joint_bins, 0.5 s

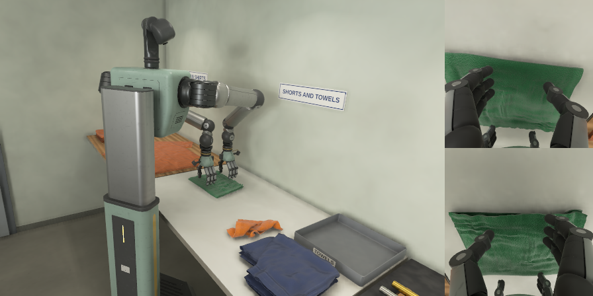R joints 86 27 -125 85 -54 -2 -93, 530 -194 54, 0 -1 -100, -46 -89 1, 87, tips 0 -53 145, 23 52 147, 0 52 146, -23 51 147. L joints 70 -9 -108 78 -72 -17 59, 391 -114 52, 1 0 -100, 47 88 1, 87, tips 0 53 145, 23 -52 147, 0 -52 147, -23 -52 147. Torso joints 863. Base. Camera -1009 -755 722, 89 35 -30, 37 -93 5

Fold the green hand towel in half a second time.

128 127 127 127 129 129 128 178 128 128 128 128 128 128 128 128 128 128 128 128 128 128 128 128 128 128 128 178 128 128 128 128 128 128 128 128 128 128 128 128 128 128 128 128
